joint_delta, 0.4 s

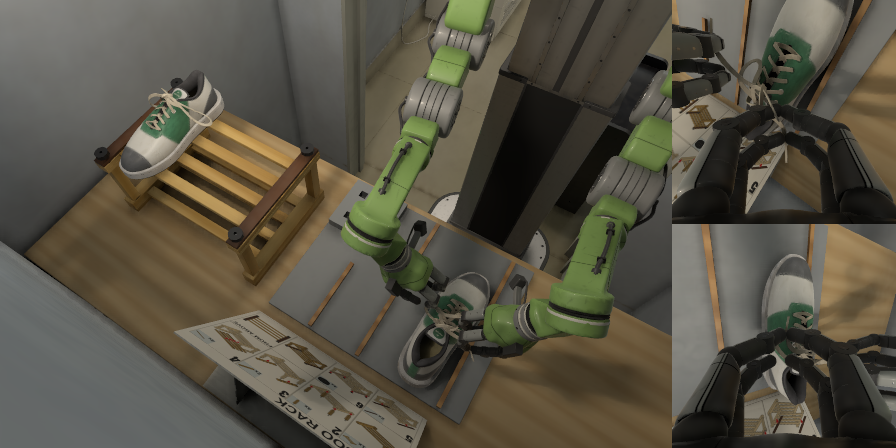R joints -8 2 67 34 80 -136 -28, 518 -20 135, -16 43 -89, -5 89 45, 0, tips 18 -4 144, 18 10 144, -18 8 147, -18 -18 146. L joints -1 -7 62 56 68 -125 -19, 552 89 132, 14 -40 -91, -29 86 -42, 0, tips 18 2 143, 18 -9 144, -18 -5 142, -18 9 144. Torso joints 755. Base. Camera 880 50 1024, -39 -30 -87, -55 84 -4

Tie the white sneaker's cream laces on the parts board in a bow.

R529440476578503592427500t500508496i500487494m500499499r500500500 L500501499499499500499500t500495498i500511495m500510496r500485492 B500500500
